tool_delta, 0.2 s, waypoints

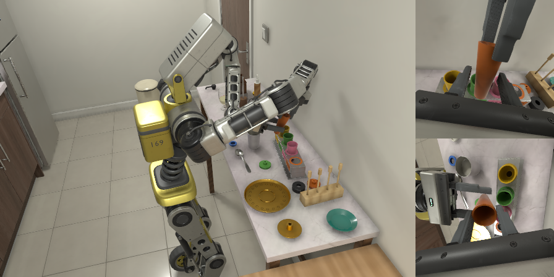R 262 716 1142, -33 94 3, 90 31 29, 42. L 244 766 1144, 95 31 -5, -5 0 -100, 50. Base. Camera 923, -5 58 82, 100 8 0

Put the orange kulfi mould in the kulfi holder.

R500500500500500500496 L500500499500500500499 B500500500
